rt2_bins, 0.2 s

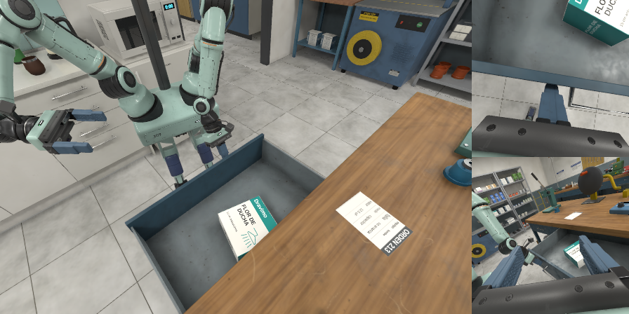R 348 -259 1113, 44 89 -11, 88 -45 -15, 94. L 341 88 822, 40 9 -91, 22 -98 0, 0. Camera 899 -128 1439, -63 29 -72, 47 88 -5

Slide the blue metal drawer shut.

0 128 128 128 128 128 128 0 157 135 127 131 113 127 255
